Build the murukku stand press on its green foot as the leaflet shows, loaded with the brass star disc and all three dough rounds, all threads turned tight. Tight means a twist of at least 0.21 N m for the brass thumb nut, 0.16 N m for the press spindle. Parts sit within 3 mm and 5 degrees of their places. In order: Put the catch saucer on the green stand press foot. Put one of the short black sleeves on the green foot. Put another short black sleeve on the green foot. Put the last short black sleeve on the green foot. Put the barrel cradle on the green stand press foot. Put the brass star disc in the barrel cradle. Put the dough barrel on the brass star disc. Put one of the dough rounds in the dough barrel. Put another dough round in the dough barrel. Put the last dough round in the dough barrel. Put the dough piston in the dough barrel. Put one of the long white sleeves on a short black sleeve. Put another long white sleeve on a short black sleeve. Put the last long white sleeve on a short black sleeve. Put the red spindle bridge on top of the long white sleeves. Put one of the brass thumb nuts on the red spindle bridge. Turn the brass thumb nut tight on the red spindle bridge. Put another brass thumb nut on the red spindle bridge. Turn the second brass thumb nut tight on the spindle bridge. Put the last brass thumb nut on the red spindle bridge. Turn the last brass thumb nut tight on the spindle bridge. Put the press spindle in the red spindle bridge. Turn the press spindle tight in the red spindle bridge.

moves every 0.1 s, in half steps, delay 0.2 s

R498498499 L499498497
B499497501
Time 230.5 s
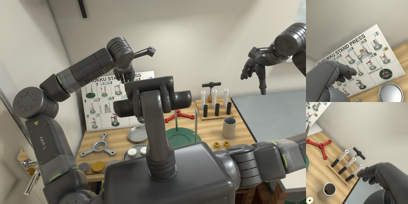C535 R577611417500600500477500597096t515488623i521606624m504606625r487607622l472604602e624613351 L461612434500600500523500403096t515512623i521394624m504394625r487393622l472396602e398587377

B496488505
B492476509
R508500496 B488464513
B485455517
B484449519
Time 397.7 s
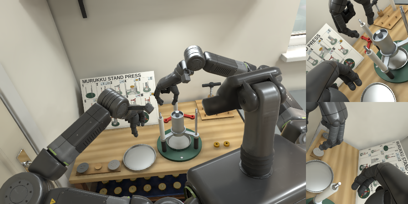C535 R501631433497600502403497523035t515521624i523572625m506572625r490540566l479539559e599616429 L467637399500600500477500403044t515483624i523424625m506424625r490460566l478461559e412609317

R584514566e563522494
R584520566498500499500e561524492
R584520566
R581526563
R581528563
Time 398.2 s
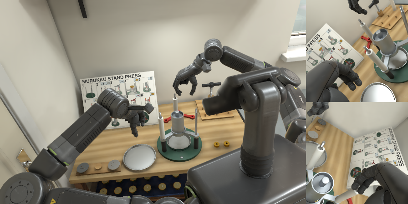C535 R525635453498600501403498523036t515521624i523572625m506572625r490540566l479539559e615622427 L467637399500600500477500403044t515483624i523424625m506424625r490460566l478461559e412609317

R581532563
R580534560
R580536559501500498500
R580538560e529512488
R580538560499500497500e524508489
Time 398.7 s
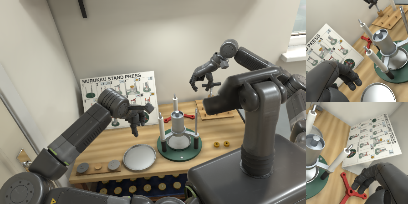C535 R543643467498600501403498523036t515521624i523572625m506572625r490540566l479539559e626629424 L467637399500600500477500403044t515483624i523424625m506424625r490460566l478461559e412609317

R578536560
R578538560
R580536560
R580532560
R578528560
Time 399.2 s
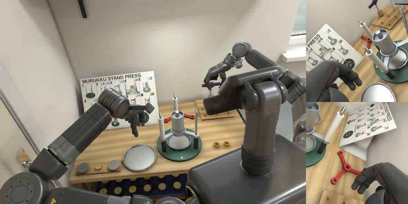C535 R564653483499600500403499523036t515521624i523572625m506572625r490540566l479539559e630632422 L467637399500600500477500403044t515483624i523424625m506424625r490460566l478461559e412609317

R566522552
R550516541501500498500
R532508525
hold
R502496501
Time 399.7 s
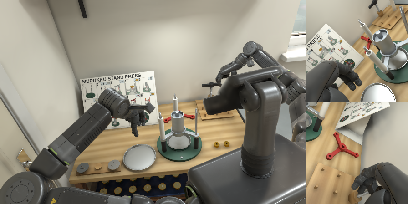C535 R581660497499600500403499523036t515521624i523572625m506572625r490540566l479539559e626631424 L467637399499600500477500403044t515483624i523424625m506424625r490460566l478461559e412609317

hold
hold
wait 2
R499498497
hold
R499496497
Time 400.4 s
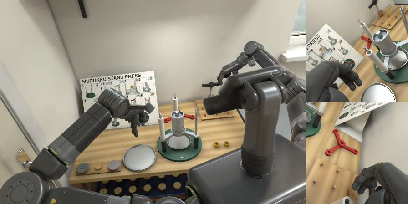C535 R582660498500600500403500523036t515521624i523572625m506572625r490540566l479539559e626631424 L467637399500600500477500403044t515483624i523424625m506424625r490460566l478461559e412609317

R499496497
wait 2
R501514498
R501528498
R501538498
R499536497t500502500i500499500m500498500e505514497
R499530497t500504500i500497500m500496500e504508499
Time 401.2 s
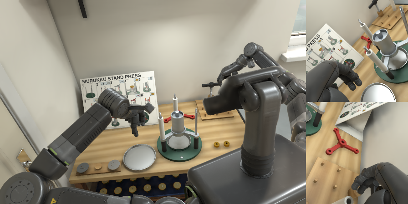C535 R582664498500600500403500523036t515521624i523572625m506572625r490540566l479539559e626634424 L467637399500600500477500403044t515483624i523424625m506424625r490460566l478461559e412609317

R501522498
R501512498t501504499i500499500
Rt502515497i499494499m500493498r500500498l500500498
Rt500501500i500501500m500499500r501500500l500499500
Rt500508498i500496499m500495498r500500499l500500499
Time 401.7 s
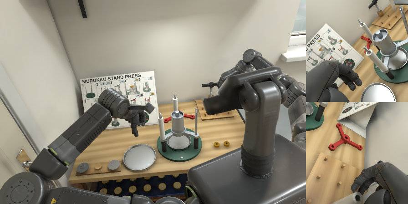C535 R582671498500600500403500523027t515527623i523569625m506568625r490540566l479539559e627635423 L467637399500600500477500403044t515483624i523424625m506424625r490460566l478461559e412609317

Rt502519493i499489497m500489496r500500497l500501498
Rt504535483i498480494m499482492l501500497
Rt504533483i498483494m499481491r500500497l501501498
Rt504534482i498482494m499480491r500500497l501501498
Rt503531484i498483494l500500498
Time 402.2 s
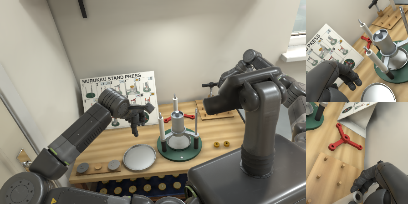C535 R582671498500600500403500523012t516536622i523563624m506563624r490540562l479539556e627635423 L467637399500600500477500403044t515483624i523424625m506424625r490460566l478461559e412609317

Rt502524490i498487496m499484494r500500497l500500498
R501498496t502523490i497489496m500486494l500500498
Rt502522491i497490497r500501497l500501498
Rt501521492i498490497m500488495l500501498
R501488498t501520492i499491497
